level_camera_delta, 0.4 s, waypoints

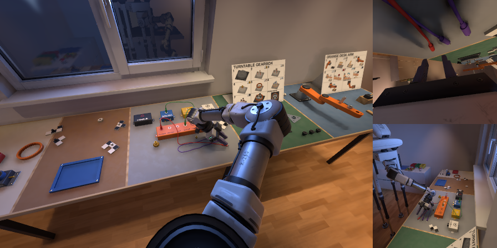R 208 602 498, 75 64 -14, 18 0 98, 35. Base. Head 10 44. Camera 1409, 0 69 72, 100 0 0

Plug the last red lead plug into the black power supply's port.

R500535500500500500488 E501500
